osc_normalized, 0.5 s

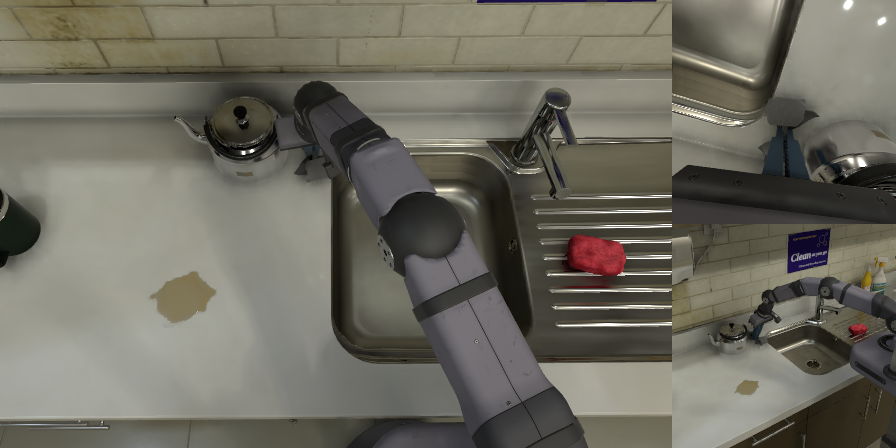R 684 256 917, 36 8 -93, -19 98 1, 4. Camera 110 209 1768, 43 0 -90, -1 -100 0

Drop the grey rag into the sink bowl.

[-0.112, -0.021, 0.233, 0.000, 0.000, 0.000, 0.98]
